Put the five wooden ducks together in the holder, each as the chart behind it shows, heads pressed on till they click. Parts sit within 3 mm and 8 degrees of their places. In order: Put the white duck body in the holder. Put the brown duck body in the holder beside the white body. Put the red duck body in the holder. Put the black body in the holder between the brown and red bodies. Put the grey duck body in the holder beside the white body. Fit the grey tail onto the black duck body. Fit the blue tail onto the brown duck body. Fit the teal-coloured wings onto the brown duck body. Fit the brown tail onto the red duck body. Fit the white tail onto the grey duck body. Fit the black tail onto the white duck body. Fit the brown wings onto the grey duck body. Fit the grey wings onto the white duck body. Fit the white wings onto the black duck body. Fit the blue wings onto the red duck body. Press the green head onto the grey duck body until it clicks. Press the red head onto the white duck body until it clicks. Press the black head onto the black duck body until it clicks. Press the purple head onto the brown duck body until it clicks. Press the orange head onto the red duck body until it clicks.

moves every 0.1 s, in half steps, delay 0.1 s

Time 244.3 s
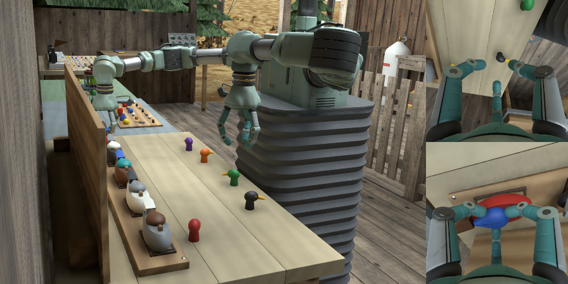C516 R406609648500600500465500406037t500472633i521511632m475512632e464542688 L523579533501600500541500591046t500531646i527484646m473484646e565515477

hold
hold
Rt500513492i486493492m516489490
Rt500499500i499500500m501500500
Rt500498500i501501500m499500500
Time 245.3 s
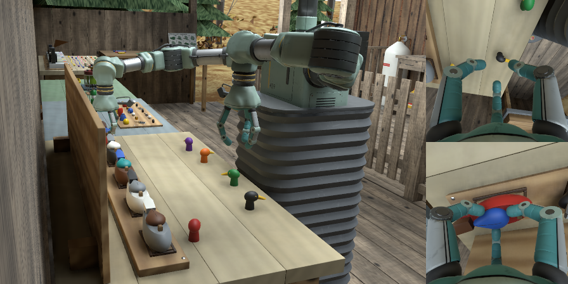C516 R406610648500600500465500406046t500468633i525513632m472515633e465542688 L523579533501600500541500591046t500531646i527484646m473484646e565515477

R504468500m502500499 L501540556
R504456500i500501500m502500498 L501558578
R506450502500496500500i499500500 L500570596500500502500
R510450504500492500500 L500578608
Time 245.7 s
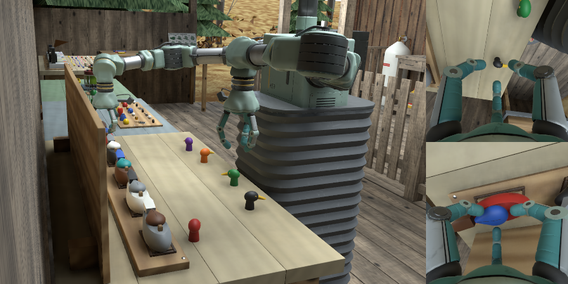C516 R406607648500600500465500406050t500468632i529517632m472516633e464540688 L523584540501600500541500591046t500531646i527484646m473484646e557517480

R528450510500476500500 L500580612
R550448519500454500500 L500580610
R578446527500428500500 L502574602
R599448534500406500500 L502564588
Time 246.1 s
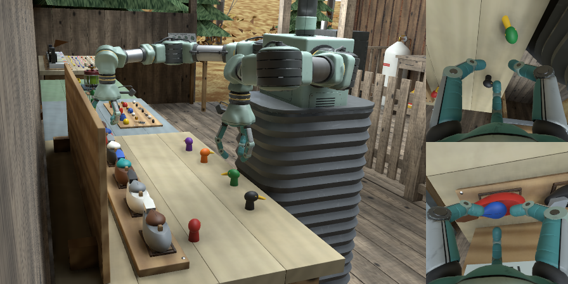C516 R408600649499600500471500404049t500468632i528516632m472516632e466536692 L522595554500600499540501591046t500531646i527484646m473484646e537527490

R613452538500392498500e542458591 L503548566
R623458540500384498500 L503528538
R625460540500380498500
R627464540500378498500
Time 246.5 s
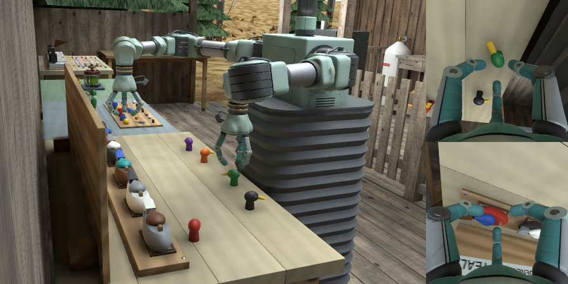C516 R425592655499600500529500404048t500468632i528516632m472516632e472529708 L522606569500600499541500591046t500531646i527484647m473484646e525535500

R627464540502378500500 L502498500
R627464540502378500500
R625466540502380500500
R623466540500382498500
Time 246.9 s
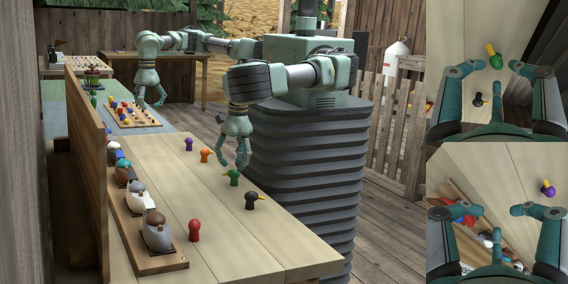C516 R444586661499600500582501442048t500468632i528516632m472516632e482526721 L522607569500600500540500591046t500531646i527484647m473484646e525536501

R617468538500386498500
R609468534500394498500
R586474525500416500500
R554484515502448500500
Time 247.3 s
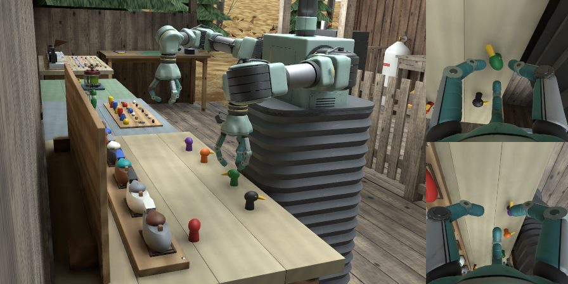C516 R461582667499600500600500494048t500468632i528516632m472516632e492525732 L522607569500600500540500591046t500531646i527484647m473484646e525536501

R526492506
R510496502500492498500
R504496500500498498500
hold
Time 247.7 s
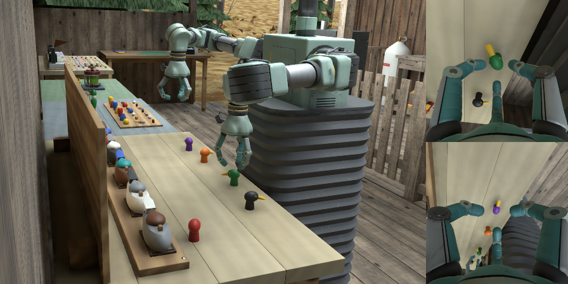C516 R469580669499600500597501524048t500468632i528516632m472516632e496525735 L522606569500600500540500591046t500531646i527484647m473484646e525536501

hold
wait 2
L504498498
R502496496 L504500494
hold
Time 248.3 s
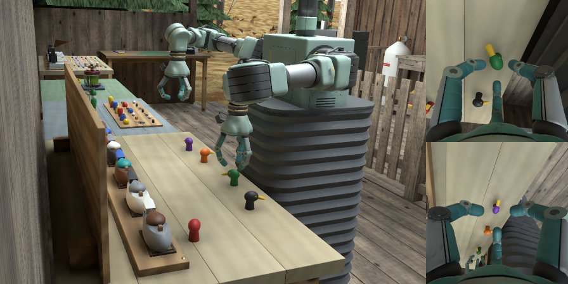C516 R469580670500600500597500524048t500468632i528516632m472516632e496525735 L522606569500600500541500591046t500531646i527484647m473484646e525536501

hold
hold
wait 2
Rt500496504i504502504m496502504
Rt500487511i515508512m485509512
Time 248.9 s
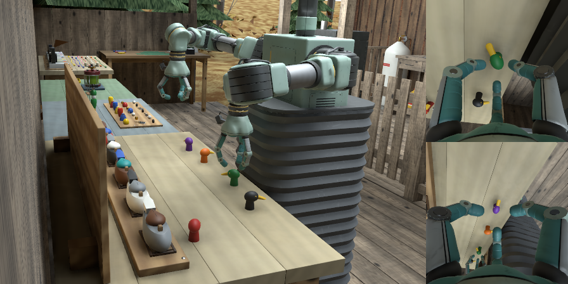C516 R469579669500600500597500524048t500468632i528516632m472516632e495525734 L522607569500600500541500591046t500531646i527484647m473484646e525536500

Rt500470515i531517515m469518515
Rt500461511i536520510m464521510
Rt500466503i524514503m476514503
Rt500479499i515509499m485508499
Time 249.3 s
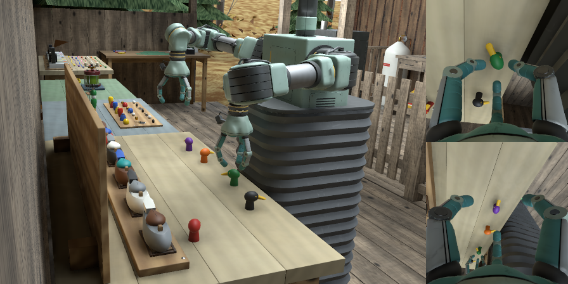C516 R469579669500600500597500524111t500439648i556532648m444533648e495525734 L522607569500600500540500591046t500531646i527484647m473484646e525536500

hold
Rm496502499
hold
L504512500
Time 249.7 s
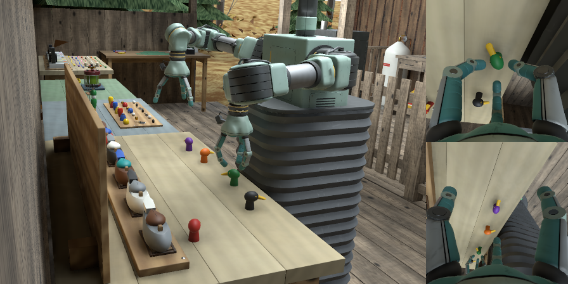C516 R469579669500600500597500524142t500418647i571541647m429541647e495525734 L522607569500600500540500591046t500531646i527484647m473484646e525536500

L504532502
L504550502
L502560502
L502556500
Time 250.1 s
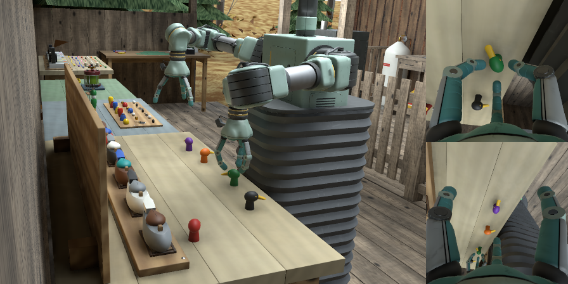C516 R469579669500600500597500524142t500418647i571541647m429541647e495525734 L522611569500600500540500591046t500531646i527484647m473484646e525539500

L502546500
L502528500502500502500
L504514500
hold
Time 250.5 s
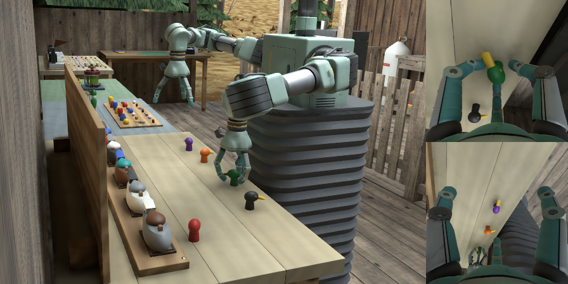C516 R469579669500600500597500524142t500418647i571541647m429541647e495525734 L522619569500600500540500591046t500531646i527484647m473484646e525545501

Lt500498500i498501500m502501500
Lt500496500i496502500m504502500
Lt500496500
Lt500496500i496502500m504502500
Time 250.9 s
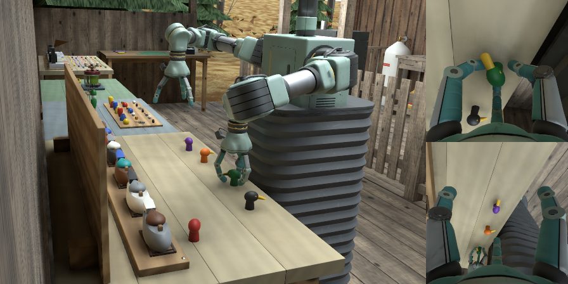C516 R469579669500600500597500524142t500418647i571541647m429541647e495525734 L522620569499600501540500591043t500530646i525485647m475485646e526545501

Lt500496500i496503500m504502500
Lt500496500i496503500m504502500
Lt500496500i496503500m504503500
Lt500496500i496502500m504503500
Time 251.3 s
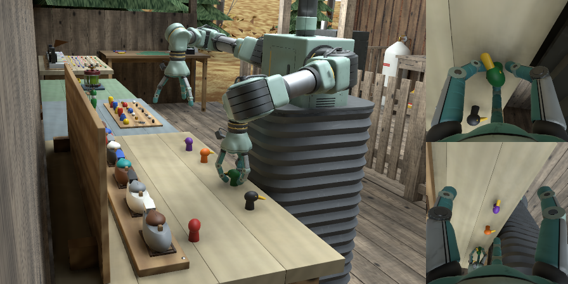C516 R469579669500600500597500524142t500418647i571541647m429541647e495525734 L522620569499600501540500591033t500524646i521488647m479487646e526545501

Lt500496500i496502500m504503500
Lt500496500i496502500m504502500
Lt500496500i496502500m504502500
Lt500496500i496502500m504502500
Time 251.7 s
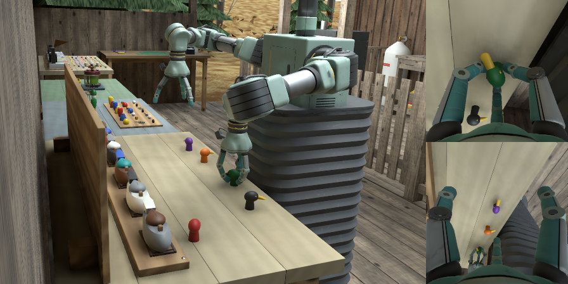C516 R469579669500600500597500524142t500418647i571541647m429541647e495525734 L522620569499600501540500591022t500519646i516491647m484491646e526545501

Lt500499500i498501499m501501499
Lt500496498i493504497m506504497
Lt500492496i488507494m511507494
Lt500490495i486508492m514508492
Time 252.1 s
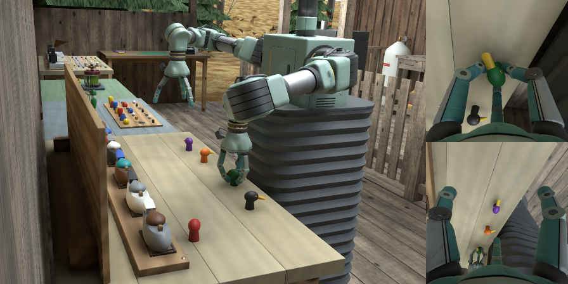C516 R469579669500600500597500524142t500418647i571541647m429541647e495525734 L522619569499600501540500591020t500518647i515491647m485491647e526545501

hold
Lm513507493
hold
hold
